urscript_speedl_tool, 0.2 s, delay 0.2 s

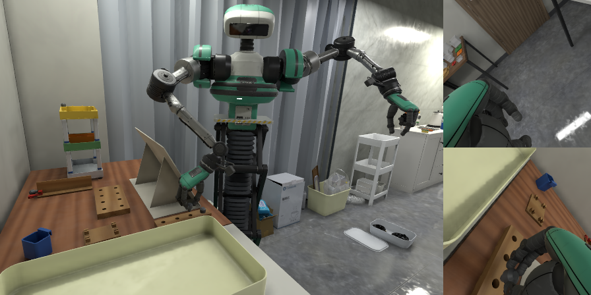R -96 408 774, -10 98 15, -86 -1 -51, 14, tips 15 30 124, 24 59 125, 6 60 125, -10 41 57, -22 41 52. L 649 135 867, -1 100 0, -42 0 91, 11, tips 15 -28 124, 16 -65 125, 6 -43 74, -10 -41 66, -21 -39 60. Base. Camera 479, 1 25 97, 100 -4 0

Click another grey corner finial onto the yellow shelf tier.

speedl(in_tool([-0.003, 0.211, -0.102, 0.00, 0.01, 0.04]), a=5) # right
rq_move(255) # right
set_thumb([0.000, 0.000, 0.000]) # right
set_index([0.000, 0.000, 0.000]) # right
set_middle([0.000, 0.000, 0.000]) # right
set_ring([0.002, 0.008, -0.003]) # right
set_little([0.000, 0.000, 0.000]) # right
speedl(in_tool([0.000, 0.000, 0.000, 0.00, 0.00, 0.00]), a=5) # left
rq_move(224) # left
set_thumb([0.000, 0.000, 0.000]) # left
set_index([0.000, 0.000, 0.000]) # left
set_middle([0.000, 0.000, 0.000]) # left
set_ring([0.000, 0.000, 0.000]) # left
set_little([0.000, 0.000, 0.000]) # left
set_base([0.000, 0.000, 0.00])
